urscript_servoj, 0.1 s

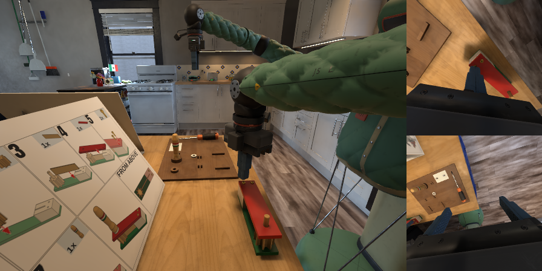R joints 125 42 -106 90 -65 98 -135, 803 -254 336, 0 0 -100, 0 -100 0, 110. L joints 117 57 -114 123 101 -81 -81, 638 258 79, 1 0 -100, -59 81 0, 0. Torso joints 475. Camera 714 663 327, 6 -94 -34, -100 -6 -1
servoj([2.1826, 0.7410, -1.8488, 1.5630, -1.1352, 1.7190, -2.3494]) # right
rq_move(0) # right
servoj([2.0448, 0.9970, -1.9887, 2.1526, 1.7564, -1.4191, -1.4194]) # left
rq_move(255) # left
set_torso([0.475])

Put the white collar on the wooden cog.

servoj([2.1817, 0.7412, -1.8492, 1.5634, -1.1356, 1.7181, -2.3494]) # right
servoj([2.0544, 0.9617, -1.9736, 2.1280, 1.7850, -1.4289, -1.2291]) # left
rq_move(172) # left
